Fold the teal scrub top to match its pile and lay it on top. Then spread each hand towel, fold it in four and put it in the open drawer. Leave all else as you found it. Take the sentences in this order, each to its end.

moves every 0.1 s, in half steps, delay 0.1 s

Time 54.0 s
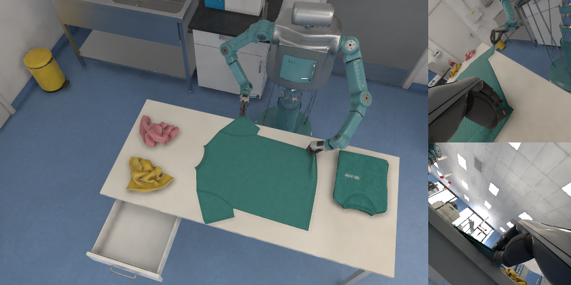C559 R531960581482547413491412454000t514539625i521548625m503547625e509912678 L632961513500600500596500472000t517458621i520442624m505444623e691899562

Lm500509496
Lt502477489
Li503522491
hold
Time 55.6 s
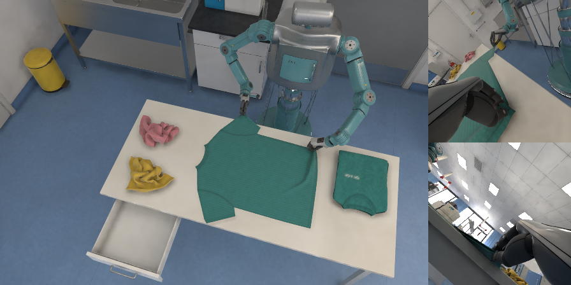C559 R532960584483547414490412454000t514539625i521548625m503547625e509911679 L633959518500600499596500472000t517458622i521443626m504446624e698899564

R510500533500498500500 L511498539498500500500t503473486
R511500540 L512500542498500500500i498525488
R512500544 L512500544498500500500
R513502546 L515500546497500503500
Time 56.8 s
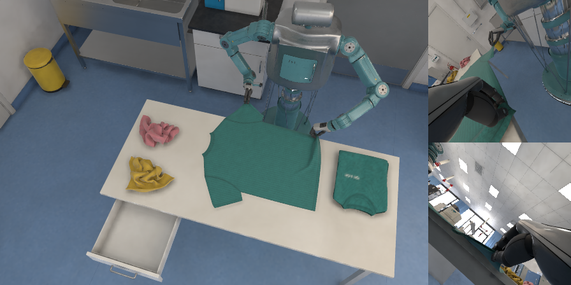C559 R538960607485547413491412453000t514539625i521548625m503546625e509906689 L640958541499600494596500471000t517458622i523443626m504447624e718899578

R509502531 L509500531
R509502529500498500500 L509500531500500502500
R509500529 L509500529499500502500
R509500529 L509500529
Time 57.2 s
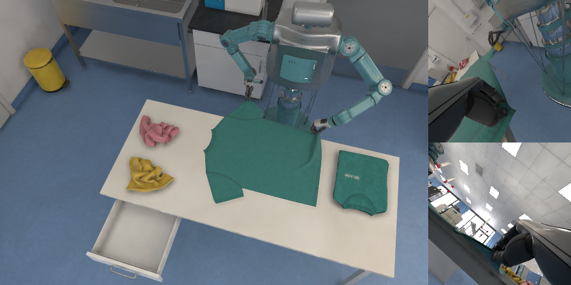C559 R541960614486547413492412453000t514539625i521548625m503546625e510904691 L642958549498600493596500471000t517458622i523443626m504447624e724898582

R507500529500498500500 L509500529
R506500527 L508500527498500500500
R508500525 L507500523
R506500515 L506500515
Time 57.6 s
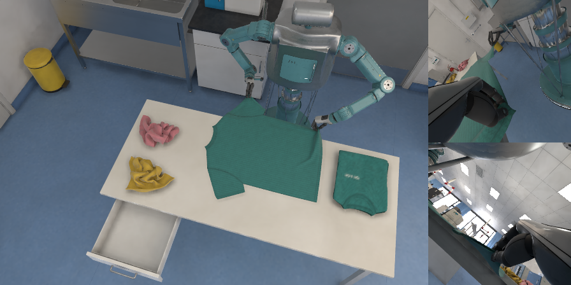C559 R542960620487547413493412453000t514539625i521548625m503546625e510903693 L644958555497600492596500471000t517458622i523443626m504447624e727896585

hold
hold
R500500500500498500500
hold
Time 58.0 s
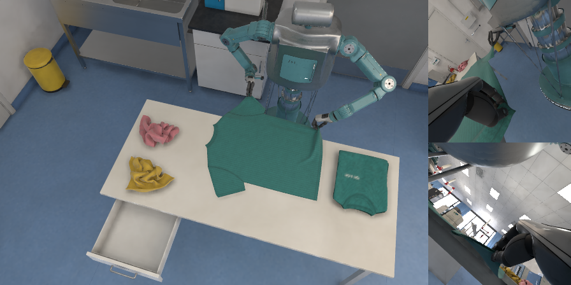C559 R543960621487547413492412453000t514539625i521548625m503546625e510903693 L645958556497600492596500471000t517458622i523443626m504447624e728895585

hold
hold
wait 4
R498480492 L499494496504500499500
R494460483 L498486492509500496500
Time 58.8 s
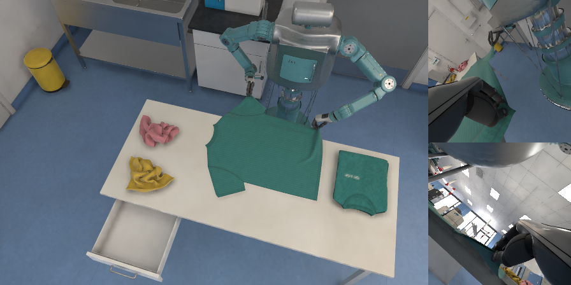C559 R543960621487547413493412453000t514539625i521548625m503546625e510903693 L645958556497600492596500471000t517458622i523443626m504447624e728895585

R493452477 L498484490511500495500
R492454475 L497484488511500495500
R491454471 L497484488512500497500
R491454469498500500500 L495484489512500497500
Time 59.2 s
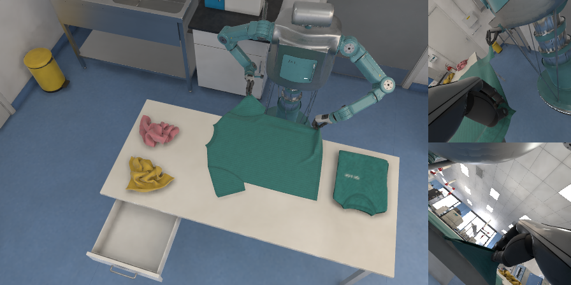C559 R541950616487548413493412453000t514539625i521548625m503546625e504896692 L644955554500600500596500471000t517458622i523443626m504447624e725896581

R490458467 L495484487512500497500
R490458467 L494484485513500495500
R490460465 L496486484513500495500
R490462465500500500500 L496488484511498495500
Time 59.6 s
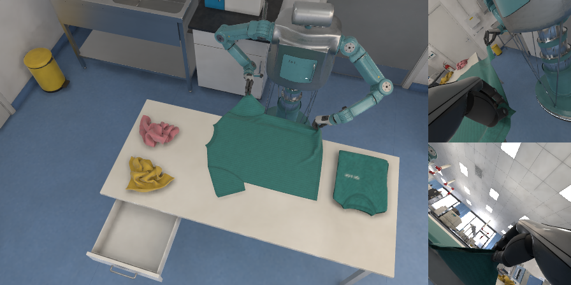C559 R539942610487547413493412453000t514539625i521548625m503546625e500893690 L643952552502600508596500471000t517458622i523443626m504447624e722896579

R489460461504500499500 L494486485512498497500
R486458458508500500500 L494484483514500497500
R486458456510500500500 L495486479513500495500
R487460454512500497500 L495486477513500495500
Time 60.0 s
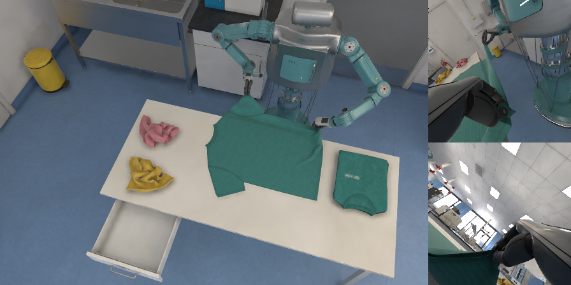C559 R537934602487550414493413451000t514539625i521548625m503546625e496888687 L642949549505598517596500472000t517458622i523443626m504447624e717897575

R486462450512500497500 L493486477514500497500
R486464448512500497500 L493488477514500497500
R484470448512500499500 L493492477513500495500
R484476448512500499500 L492494475513500495500
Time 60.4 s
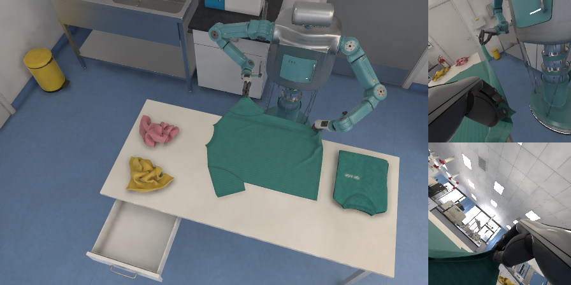C559 R534925590488558420491419442000t514539625i521548625m503546625e491881681 L641946544508596528596500472000t517458622i523443626m504447624e709897568

R484482448516502498500 L492498475511500495500
R484486446519504496500 L492500475509500496500
R484488446521504495500 L494502475507500496500
R486490448523504495500 L494500475508500498500
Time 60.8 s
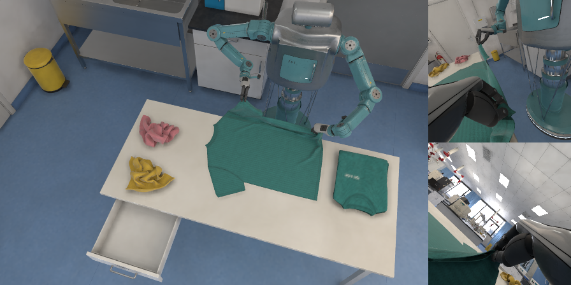C559 R530922581488567426489425434000t514540625i521548625m503547625e489880678 L640945540511593536596500472000t517458622i523443626m504447624e703897565

R486490448524502497500 L492500475508500498500
R485492446524502497500 L492500475507500496500
R484494446523504495500 L493502477509500496500
R484496448523504495500 L493500479507500496500
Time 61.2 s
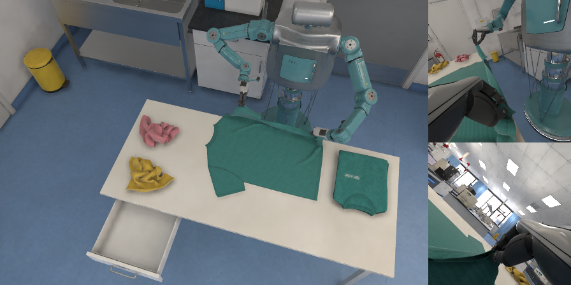C559 R527921570488578439486438423000t514540625i521548625m503547625e489883672 L638945535512590541596500472000t517458622i523443626m504447624e696896561

R484498448523504495500 L493500479504500499500
R486502448523504495500 L496502481
R486506450523502495500 L496502482
R486512450523502495500 L496504482
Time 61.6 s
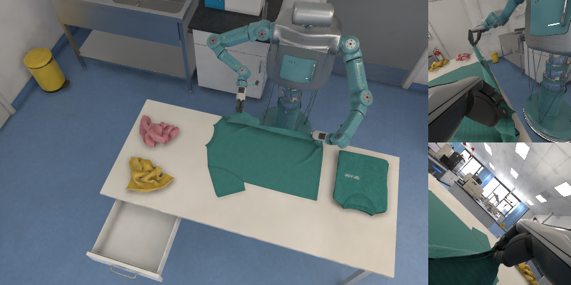C559 R524921559490588453481452414000t514540625i521548625m503547625e490888662 L637945530513588545596500472000t517458622i523443626m504447624e689894558

R486514450523502495500 L494504483
R486518450521504495500 L494506485498500500500
R484520450521504495500 L494506485
R484524450521504495500e514506437 L496506484
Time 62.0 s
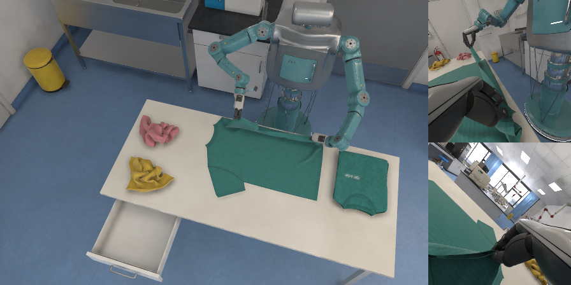C559 R521925548493595471478470407000t514540625i521548625m503547625e493893646 L636947527513589544596500471000t517458622i523443626m504447624e683892556

R484526450521502495500 L496506484
R487526454521502495500 L497508488498500499500
R493516471514502497500 L496504493
hold
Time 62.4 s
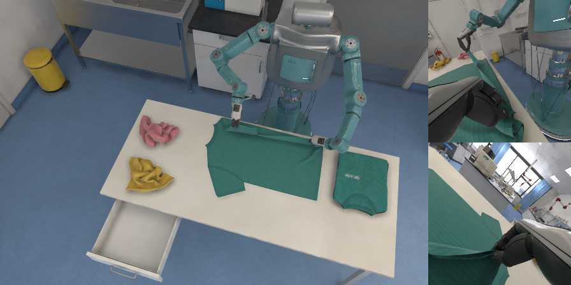C559 R518930539496599485476484404000t514540625i521548625m503547625e495894636 L635948524513589544596500472000t517458622i523443626m504447624e679891555

R498500500 L500500500
hold
hold
hold
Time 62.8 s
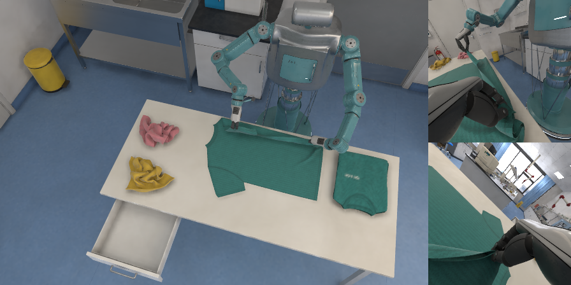C559 R518930538496599486475486404000t514540625i521548625m503547625e496894635 L635948524513589543596499472000t517458622i523443626m504447624e678891555

R500500500
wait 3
R500500502 L500500502 B501500500
R501500504 L501500504 B502500500
R502500508 L503500505 B504500500
R502500510 L504500509 B506500500
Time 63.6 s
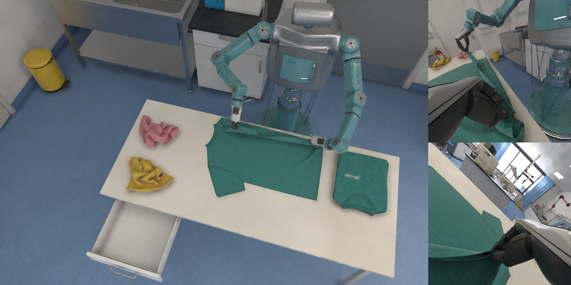C559 R518930538496599486475486404000t514540625i521548625m503547625e496894635 L635948524513589543596499472000t517458622i523443626m504447624e680892555

R503500514 L503500514500500502500 B507500500
R506500515 L504500516 B508500500
R506500519 L506500519 B509500500
R507500521 L507500521e530504507 B510500500
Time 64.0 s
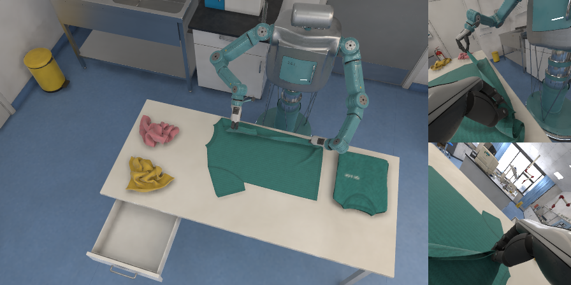C559 R518930538496599486475486404000t514540625i521548625m503547625e494894634 L635948523513589543596500472000t517458622i523443626m504447624e684894553

R507502523 L507500523 B512500500
R508500525 L508500525 B513500500
R506500525502500500500 L508502527 B514500500
R507500529 L509500529 B514500500
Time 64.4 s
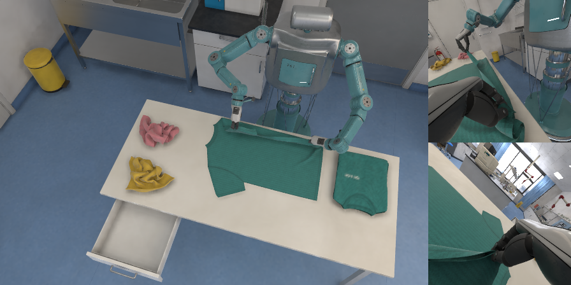C559 R518930538496599486475486404000t514540625i521549625m503547625e492893633 L635948523513589543596500471000t517458622i523443626m504447624e688895551

R509502531 L509500531 B515500500
R509500531 L509500531 B516500500
R511500530 L509500531 B516500500
R510500533 L509500531 B516500500
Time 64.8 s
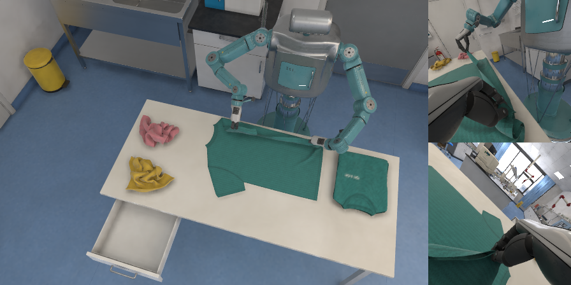C559 R518930537497599487475486404000t514540625i521549625m503547625e487892630 L635948523513589543596500472000t517458622i523443626m504447624e694897547

R510500535 L510500535 B516500500
R510500533 L510500533 B516500500
R509502531 L511500530 B516500500
R509500531 L510500533 B516500500
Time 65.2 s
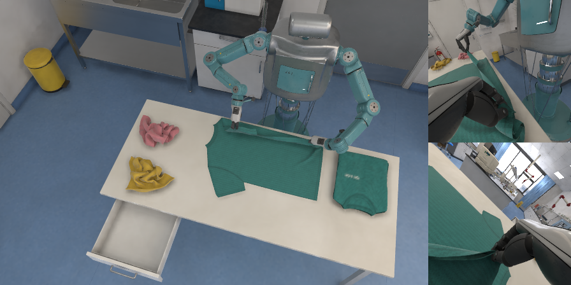C559 R518930538496599487475486404000t514540625i521549625m503547625e485891629 L635948523513589543596500471000t517458622i523443626m504447624e697898545

R509500531 L509500531 B516500500
R509500529 L509500531 B515500500
R509500529 L509500529 B514500500
R508500527 L508500527 B514500500
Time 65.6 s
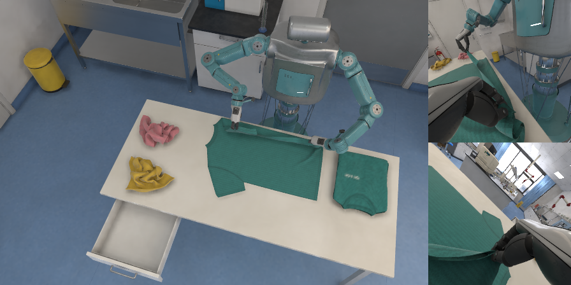C559 R518930538497599487475486404000t514540625i521549625m503547625e481888626 L635948523513589543596500471000t517458622i523443626m504447624e702899541

R508500525 L508500525 B513500500
R505500521 L507500521 B511500500
R505500521 L506500519 B510500500
R507500521 L506500519 B509500500
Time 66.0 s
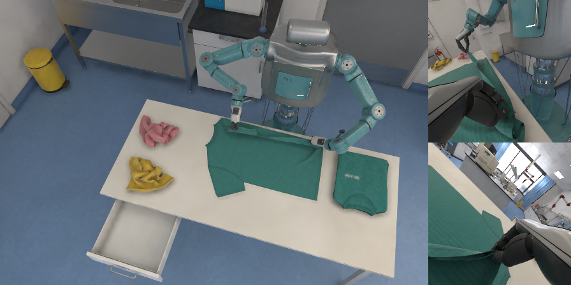C559 R518930538497599487475486404000t514540625i521549625m503547625e478886625 L635948523513589543596500471000t517458622i523443626m504447624e704898539

R506500515 L506500515 B508500500
R505500511 L503500512 B506500500
R502500510 L502500510 B505500500
R502500508 L502500508 B503500500
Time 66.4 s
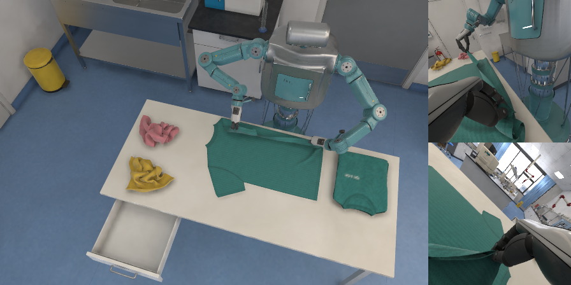C559 R518930537497599487475486404000t514540625i521549625m503547625e478885624 L635948523513589543596500471000t517458622i523443626m504447624e705898538

L501500504 B502500500
hold
hold
hold
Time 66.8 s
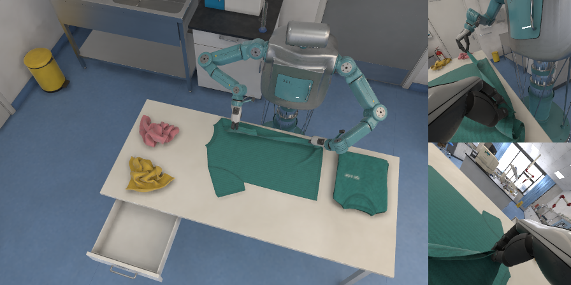C559 R518930537497599487475486404000t514540625i521549625m503547625e477885623 L635948523513589543596500472000t517458622i523443626m504447624e705898537

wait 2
Le503490493
Le507476486
Le508466482
Le506464482
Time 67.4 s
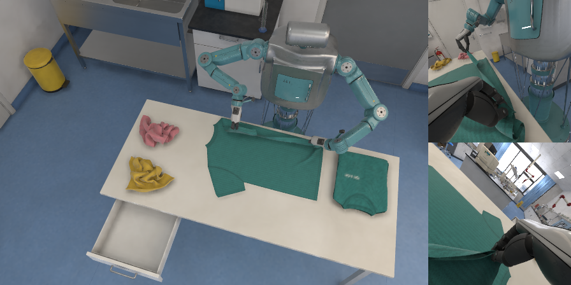C559 R518930537497599487475486404000t514540625i521549625m503547625e477885623 L635948523513589543596500471000t517458622i523443626m504447624e706894535

Le506466482
Le504468483
R498506492506500499500 L500500498506500499500
R494512483512502497500 L499502496516500496500
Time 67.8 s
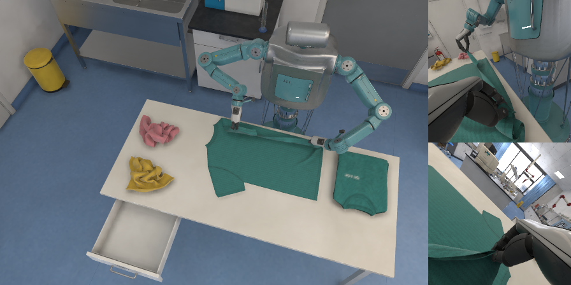C559 R518930537497599487475486404000t514540625i521549625m503547625e477885623 L635948523513589543596500471000t517458622i523443626m504447624e707889532

R493520477516502496500 L499504494521500493500
R494520475515502494500 L498504492521500493500
R493522477515502494500 L499504494521500493500e470506484
R493522477516502496500 L499506496521500493500
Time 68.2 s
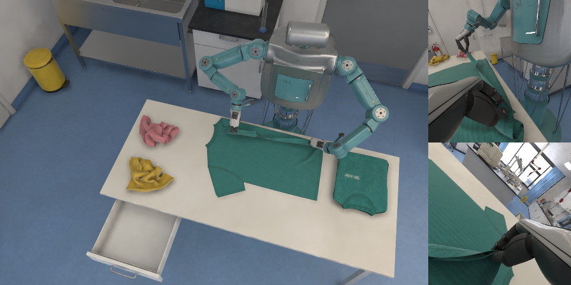C559 R517934533500600498474498404000t514540625i521549625m503547625e479890616 L635948522516581556596500472000t517458622i523443626m504447624e700891528

R493522477518502496500 L499506494521500493500
R493520479518502496500 L499506494521500493500
R494520481516502496500 L499506494519500494500
R494522483516502496500 L499506494519502494500
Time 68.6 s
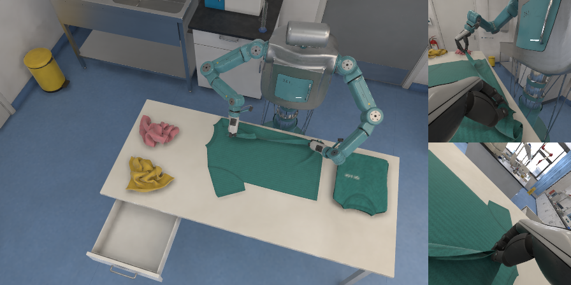C559 R515939529503599510473511404000t514540625i521549625m503547626e482893609 L635949522520571568596500472000t517458622i523443626m504447624e693893526

R496524482516502496500 L499506494521502493500
R496522482515502494500 L497508495519500494500
R494522483517500494500 L497508495517500494500
R494522485518500496500 L499508496517500494500
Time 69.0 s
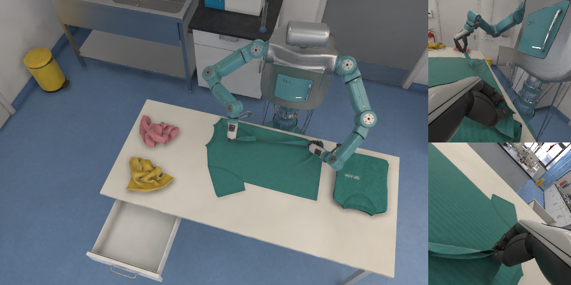C559 R514944526507597522472523407000t514540625i521549625m503547626e484896602 L634950521523560577596500471000t517458622i523443626m504447624e685896524

R496524484516500496500 L499508494519500494500
R496524484516500496500 L499508494519500494500
R494524485515500494500 L499508494517500494500
R495524487515500494500 L499510496517502494500
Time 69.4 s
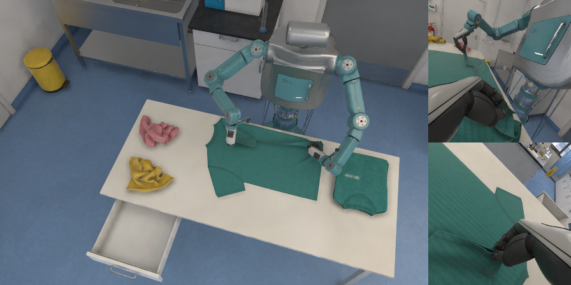C559 R514949523510594533473535410000t514540625i521549625m503547626e488897596 L634951520525547584596500472000t517457622i523443626m504447624e676899523

R495526489516500496500 L497516507523502495500e419508494
R498524490516500496500 L499512502521500493500e400502494
R498518492512500497500 L499502488t503473486e416498499
R499508496506500499500 L499496486i496524489e457500500
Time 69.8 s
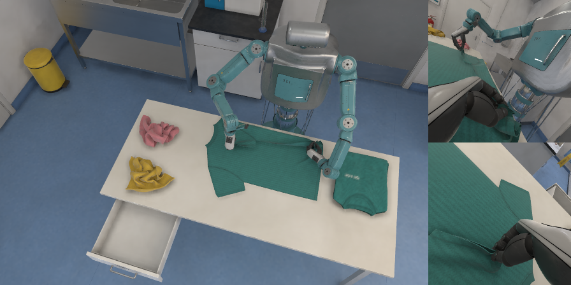C559 R513954521513589544475546415000t514540625i522549625m503547626e491898590 L634953520527534590596500471000t516457622i523444626m504447624e658899523

Le490500500
Lm501510495
hold
Lt503472486i496524488
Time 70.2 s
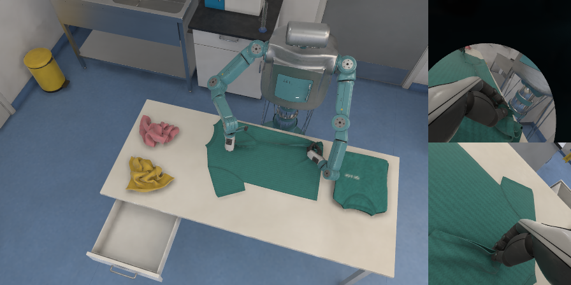C559 R513954521513588545475547415000t514540625i522549625m503547626e491899590 L634953519527534590596500471000t516458622i523444626m503448624e657900523

hold
hold
Lm502510495
Li497525488
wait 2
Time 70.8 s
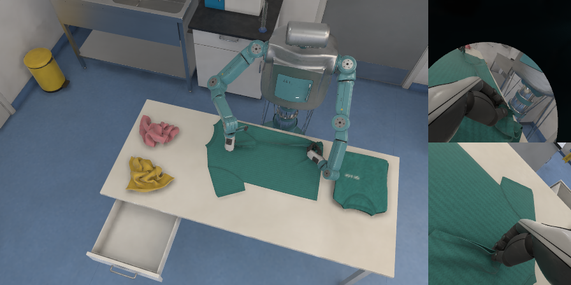C559 R513954521513588545475547415000t514540625i522549625m503547626e491899590 L634953519527534590596500471000t516457623i521443626m505447625e657900523

Lt504472485
hold
Rt506534482i496477487m503489493 Lt504473486i498525488m500510495
Rt504518492i499492496m501501498 Lt502488495i499511495m500498499
Rt502488500i500518502m500522501 Lt500517502i500486500m500483501
Rt501470501i500533501m500534501 Lt499535502i499471499m500472500
Rt501465501i499529500m501527500 Lt499538501i500471499m500474500
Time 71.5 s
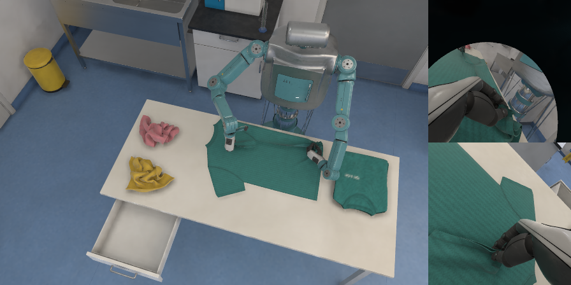C559 R513954521513588545475547415000t514541624i522553626m503554626e491899590 L634953519527534590596500471002t516459622i521442626m504442625e657900523

Rt500476500i499521498m502516499 Lt499524500i500481499m500482500
Rt500491499m502507499 Lt500508500m500491500
Rt500499499i499503499 Lt500501500i500499500
hold
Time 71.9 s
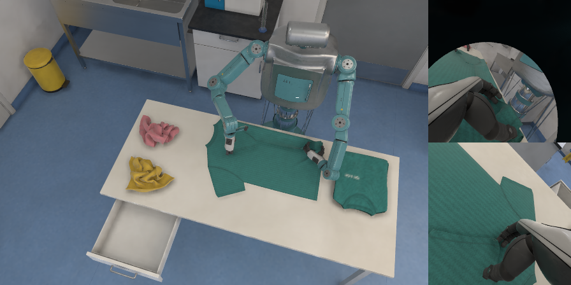C559 R513954521513588545475547415060t515509625i521584625m504583626e491899590 L634953519527534590596500471065t515494625i521413625m504414625e657900523

hold
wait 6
R500498498 L500500498498500500500
R499494494496500501500 L498494492491500504500
R497488488494500501500 L497486486481500506500
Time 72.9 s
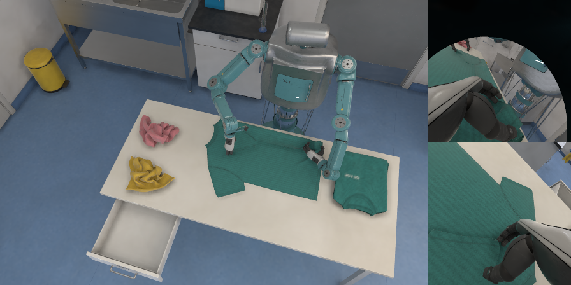C559 R513954521513588545475547415060t515510624i521584625m504584626e491899590 L634953519527535590596500471065t515493624i521413625m504414625e657899523

R495484487492500502500 L496482484477500507500
R494484485492500502500 L494482485477500507500
R494486485494500501500 L494482483477498507500
R496486482494500501500 L496480482477498507500
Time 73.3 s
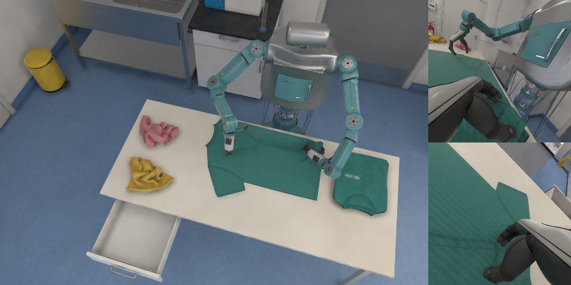C559 R512951518512591540474542413060t515510624i521584625m504584626e491898590 L633950515525550582596500471065t515493624i521413625m504414625e670892518

R496484482492500502500 L496482482477500507500
R496484482493500504500 L494482481477500507500
R494484481489500505500 L494480481473498508500
R494484481484500504500 L496482481471496507500e545462498
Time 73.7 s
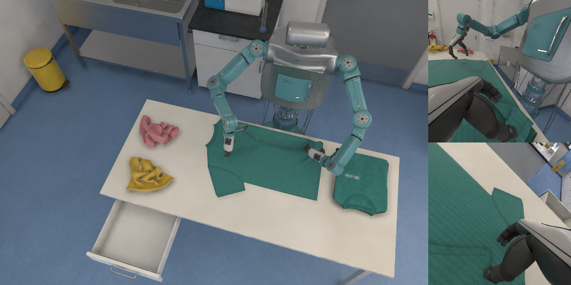C559 R511947513510593534473535410060t515510624i521584625m504584626e491897588 L631946511521567571596500471065t515493624i521413625m504414625e681883517

R496482482482500504500 L496482481469496507500e543460500
R496482481483500506500 L496482482469496507500
R493482479483500506500 L496480481469496507500
R493482479483500506500 L496482481471496507500
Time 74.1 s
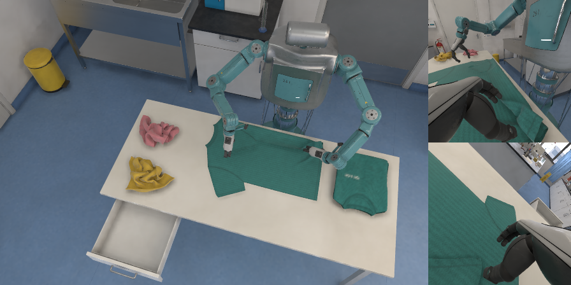C559 R510944509507597524472525407060t515510624i521584625m504584626e490896589 L630943507517581556597498474065t515493624i521413625m504414625e688877517

R493482479484500504500 L495480479469496509500
R495482479484500504500 L495482479469496509500
R495482477482500504500 L495482479469496507500
R495482477483500506500 L495482479471496507500
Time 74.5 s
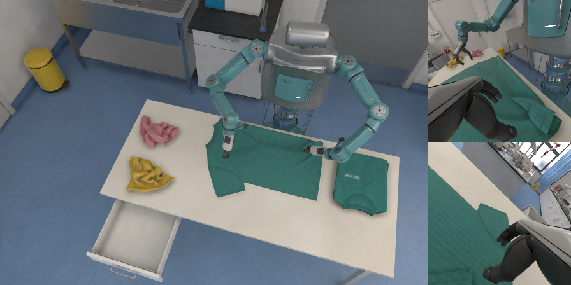C559 R508940504504599512472513405060t515510624i521584625m504584626e489896590 L629940501510592537597498477065t515493624i521413625m504414625e695873519

R494480475483500506500 L495482477469498507500e527476510
R495482477484500504500 L495484479471498507500
R496490484490500502500 L497490488482498504500
R499496494 L499496496
